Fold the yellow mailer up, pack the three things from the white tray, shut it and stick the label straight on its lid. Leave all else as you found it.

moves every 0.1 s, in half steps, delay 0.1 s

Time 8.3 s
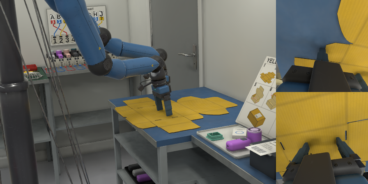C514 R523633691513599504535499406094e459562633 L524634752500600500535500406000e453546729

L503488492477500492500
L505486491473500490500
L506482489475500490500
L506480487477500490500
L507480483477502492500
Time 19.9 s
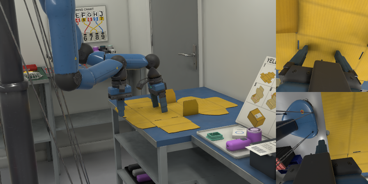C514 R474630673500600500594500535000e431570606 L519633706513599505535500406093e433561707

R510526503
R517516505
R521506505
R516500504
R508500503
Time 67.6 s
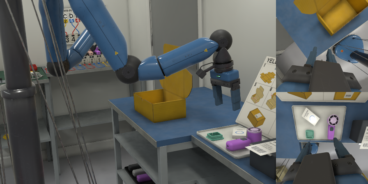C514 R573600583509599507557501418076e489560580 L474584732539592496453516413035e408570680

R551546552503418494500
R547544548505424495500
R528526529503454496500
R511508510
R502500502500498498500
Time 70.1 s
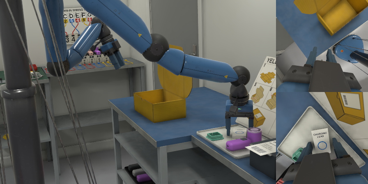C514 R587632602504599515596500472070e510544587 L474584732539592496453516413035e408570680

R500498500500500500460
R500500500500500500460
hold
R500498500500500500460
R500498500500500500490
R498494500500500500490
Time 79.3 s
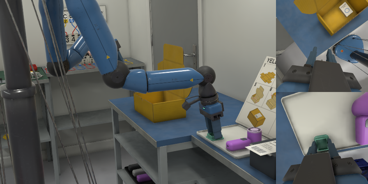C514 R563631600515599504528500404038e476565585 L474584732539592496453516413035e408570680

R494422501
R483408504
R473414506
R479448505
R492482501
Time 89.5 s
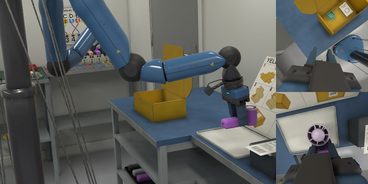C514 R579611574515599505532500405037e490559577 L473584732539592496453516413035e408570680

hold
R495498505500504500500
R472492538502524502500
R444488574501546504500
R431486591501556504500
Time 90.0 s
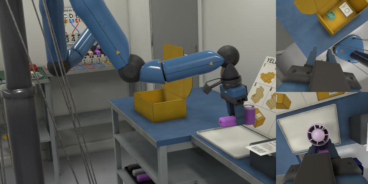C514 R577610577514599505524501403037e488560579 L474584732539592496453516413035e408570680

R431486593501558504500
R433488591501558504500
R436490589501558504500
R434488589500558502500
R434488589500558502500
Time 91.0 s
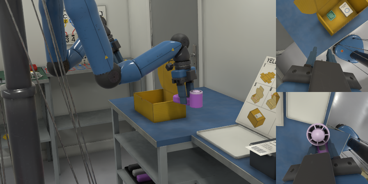C514 R540604627509599489424500435037e468566594 L474584732539592496453516413035e408570680

R441492594505542493500
R448496599507528495500
R454498602504516499500
R457502607499508504500
R461504609497502506500
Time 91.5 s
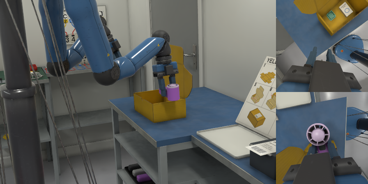C514 R525602653510599489407505464037e467565603 L474584732539592496453516413035e408570680

R463504608495500505500
R461502607497500504500
R461502607500500502500
R462504603
R466518588
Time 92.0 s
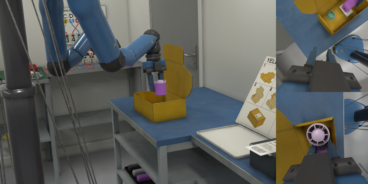C514 R514604683506599485406500466037e471556623 L474584732539592496453516413035e408570680

R476536567
R486558538
R496574516
R501578504
R502572500
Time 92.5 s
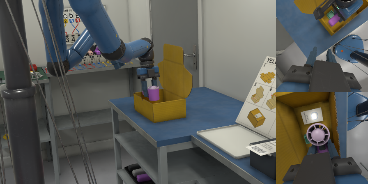C514 R508619699506599485406500466037e472547636 L474584732539592496453516413035e408570680

R502560498
R502548498502500500511
R502526500
hold
hold
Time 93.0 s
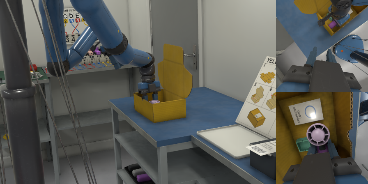C514 R508631699506599486406500466038e474543639 L474584732539592496453516413035e408570680

hold
hold
hold
hold
R500466500
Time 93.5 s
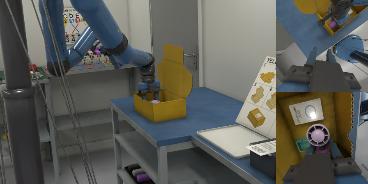C514 R508631699506599486406500466048e474543639 L474584732539592496453516413035e408570680

R500432500
R498420498
R498420498
R500418500
R503420496500494500500
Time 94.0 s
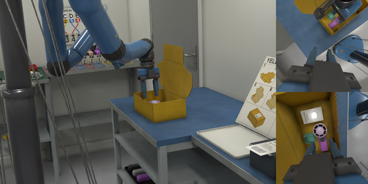C514 R508613698506599487406501466048e472549634 L474584732539592496453516413035e408570680

R510442475510470503500
R519466452521442505497
R524476439522430503500
R524478437518428501500
R524478439516428500500
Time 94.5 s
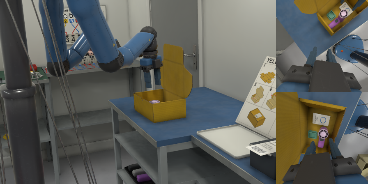C514 R512600688505600503429506430048e470557621 L474584732539592496453516413035e408570680

R525480443514430498500
R525480445511430494500
R523480445512430490497
R523478443512430488500
R525476443512432486500
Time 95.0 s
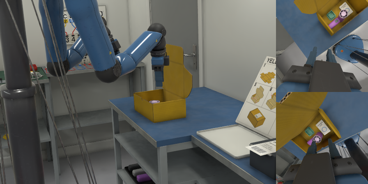C514 R519595673502598520489520403042e468564605 L474584732539592496453516413035e408570680

R528472448511432483500
R531470454511432479500
R536466461512432477500
R538464463510432473496 L508498503500504500500
R538462465509430471500 L543488509505520495500
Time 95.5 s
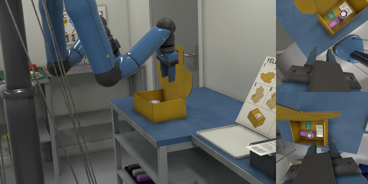C514 R528586659503594533554526420042e468566597 L474584732539592495453516413035e408570680

R539462468509432469495 L583478513507536491500
R542466474509432469500 L603474516506542489500
R545474483507428469500 L604476518506542489500
R550484502504424474500 L604480518503540492500
R552492518501424478500 L604484518499540496500
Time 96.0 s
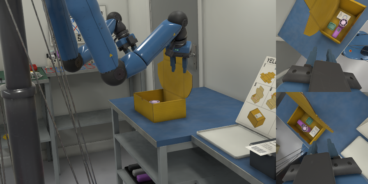C514 R540577653501590544598507483037e477563596 L500578736543589485426525438035e426567698

R554500529502422484497 L604492518494538499500
R550504530506424489500 L597500517490534500500
R531500519505454495500 L559500511494520501500
R509498505500486498500 L518498503498506500500
R496498497500498498500
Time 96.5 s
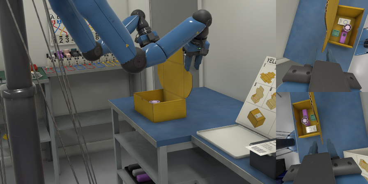C514 R551577659486589544594499533034e491556601 L520578739537588470413521456035e442559710

L492496497500500500500
hold
hold
L504502503
hold
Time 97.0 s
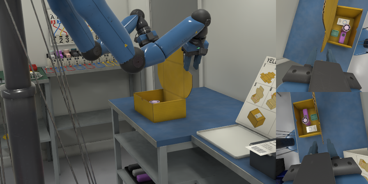C514 R550577658487589544594498534034e491556601 L519577739537588470413521456035e442559710

hold
hold
R496496497
R496496499 L496498497
hold
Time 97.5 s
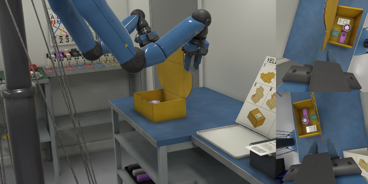C514 R550577658487589544594498533034e491556601 L520577739537588470413521456035e443559710

hold
hold
R495524509498498502497 L506524489495506509495
R489548521495496503489 L510546477489510521487
R488552524 L510550475488512523500
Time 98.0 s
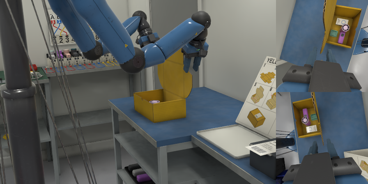C514 R549581660485589543594499534034e491556602 L520581737531589466410515458035e443558710

R493544521500500502487 L509544479491510519485
R494530513500500500500 L504530486494506511500
R495516507500500500480 L502514490497504506480
R496506501 L499504496
hold
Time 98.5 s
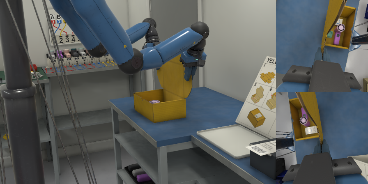C514 R548589664484589542594500535007e488557603 L522589733517589459407501464007e449555711

hold
R500500500500502500500 L500500498500498500500
R496500499500516500500 L496500497498486502500
R490500497500532500500 L491500495498470502500
R484500498500544500500 L487500490498456500500
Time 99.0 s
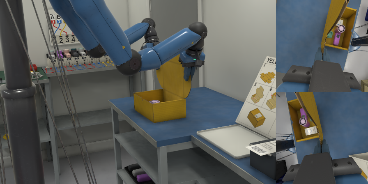C514 R547589664488589543596500527007e487558602 L521590733519589460410500457007e448556711

R480500497500552500500 L484500487498448500500
R476500498500558498500 L482500483498442498500
R476500500503562496500 L483502481500438498500
R475500504503564496500 L483502479501436496500
R475502506503562496500 L485502478501436496500
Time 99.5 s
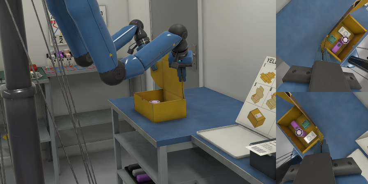C514 R541590663513589544597498474007e472565597 L517590729539589475444502417007e435564701

R476502509504562499500 L488502476499438496500
R478502511504562499500 L491504476499438496500
R478502513507562497500 L494504475497436493500
R478504515509562495500 L494506475497438491500
R478506515509558491500 L492508474498442488500
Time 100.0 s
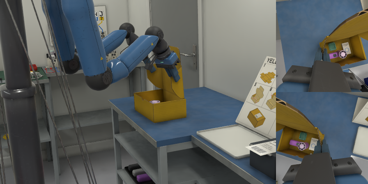C514 R535590666540586531564497424007e460568594 L514590723551586503502502400007e419569688

R478508513512552488500 L489510476498448484500
R476512509515540482500 L487514478502458476500
R475516502518528476500 L483518481505470470500
R474520496516514472500 L478522484507486467500
R475524492515504468500 L476526488511496467500
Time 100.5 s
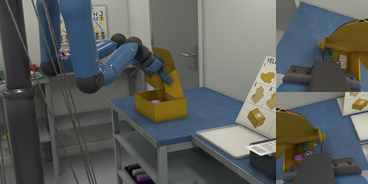C514 R528594668569569522529502404007e450570586 L510594717567569528541498409007e396569678

R475524490513498468500 L475528490513500468500
R479526491511496467500 L477528492513504468500
R483526493509496469500 L479528495513504470500
R487526494509496471500 L482528497514504474500
R489522494508496477500 L486526498512504477500
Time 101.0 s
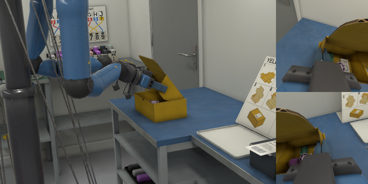C514 R523601666586541530532502405007e444569573 L505601715585541534538498407007e379564673

R491518495505496481500 L488522498509502481500
R494510497502498488500 L492512499505502491500
R498504500500500498500
L498504500
hold
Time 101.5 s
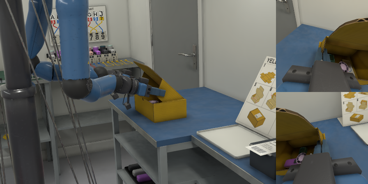C514 R522603665589531533534501406007e444569572 L503603715589531534536499407007e378563672

hold
hold
hold
R502502502
hold
hold
R502502502500500502514
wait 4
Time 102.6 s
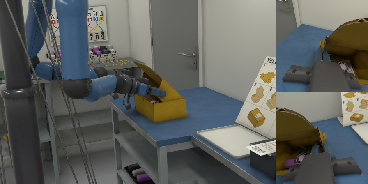C514 R522604665589532533534501406021e444569572 L503603715589531534536499407007e378564672

hold
R496498497
R481492493
R464486486500500500503
R457484479
R462484474501502504506
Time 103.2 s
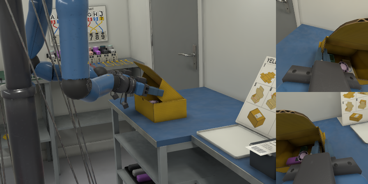C514 R517602663589532533534501406021e443569567 L503603715589531534536499407007e378564672

R483488467514516530500
R505494464527530559500
R516496464533532572500
R516496464535530574505
R513494466535526572500
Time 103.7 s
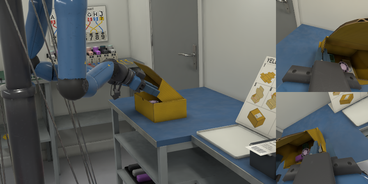C514 R515600654573563526507531405031e440568566 L503603715589531534536499407007e378564672

R508490473538520569500
R502480486543514563500
R500472498546506558505
R497466508546496554500
R494462513551490550500
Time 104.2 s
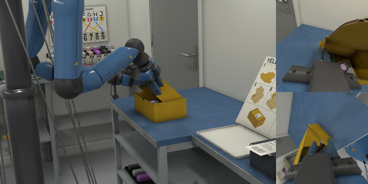C514 R516596649535582545470555422037e437569572 L503603715589531534536499407007e378564672

R492462515556486547500
R492462513558480545505
R494460513562476546500
R494460513567472549500
R492460515573470552500
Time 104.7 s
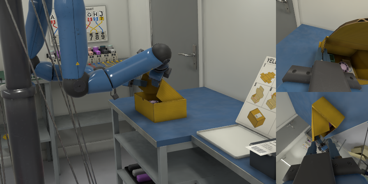C514 R515585652492553585451572451042e444570580 L503603715589531534536499407007e378564672

R494462511573472550500
R497474504548484530500
R500490500517494511503
R498498502
hold
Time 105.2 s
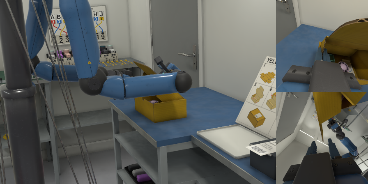C514 R514577654465500594434571475042e456569583 L503603715589531534536499407007e378564672

hold
hold
hold
hold
R490500527500500500492
R480500550500500500477
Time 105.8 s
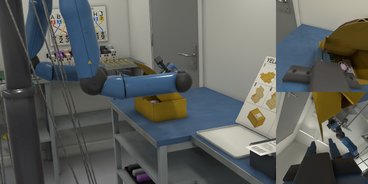C514 R514578655465500594434570475045e456569583 L503603715589531534536499407007e378564672

R478500553
R481500546500500500464
R490500527
hold
hold
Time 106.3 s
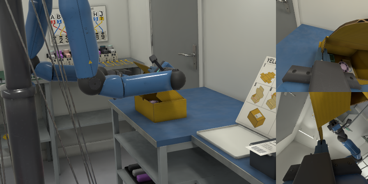C514 R509577665464500593434571475003e455569584 L503603715589531534536498407007e378564672

L500502498500500502514
hold
L498500498500498500515
L481494493
L464488486500500502513
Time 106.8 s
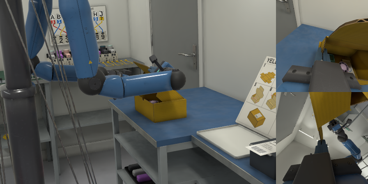C514 R509578665464500593434571475002e455569584 L503603715589531534537498407011e378563672

L454482485
R498502502499502496500 L452482497502498502509
R494508499505502481500 L457488544511488518500
R490516498512500463500 L464492588523478538509
R486526496518500448500 L473484599526478544500
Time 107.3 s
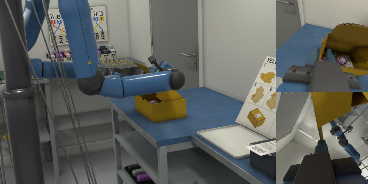C514 R508578665465500594441578478002e454569583 L490600719583538542542508410039e370559666

R483536493522500437500 L480468594524484544509
R485542494525500429500 L491444571520492540500
R488542496525500427500 L505424543519504535508
R492544499526500425500 L517416507519518533500
R496544499528500425500 L529420470517532535509
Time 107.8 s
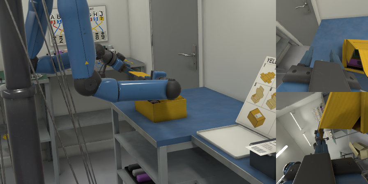C514 R504589664464500593498600499002e451570583 L488586737563554556537542417059e382564668

R502542500527502427500 L536436439515544537500
R506540503525502431500 L539452417512552538509
R510534503522500437500 L537478404510560542500
R512528504519500442500 L536500398509566546509
R512520504515500454500 L536514394509570548500
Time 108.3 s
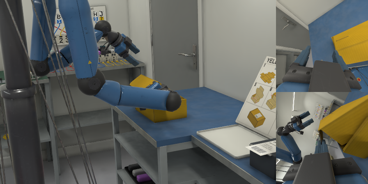C514 R505599664464500593558579522002e456569584 L497573716561572534478556420083e395569678

R510512503511500465500 L535524392508574552508
R506506503507500481500 L533528390508578556500
L530532397506576555485
R500500500 L524558439498548552500
L517582482495516546471
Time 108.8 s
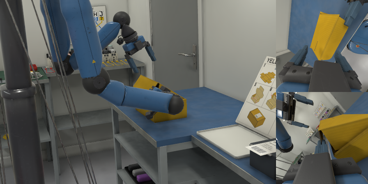C514 R507601665465500593572563527002e458569585 L505581689532595507413532463094e422569682

L510576502495502530500
L508556503498498514500
L504536503
R500500500500500500516 L502520500
L502510500500500500500
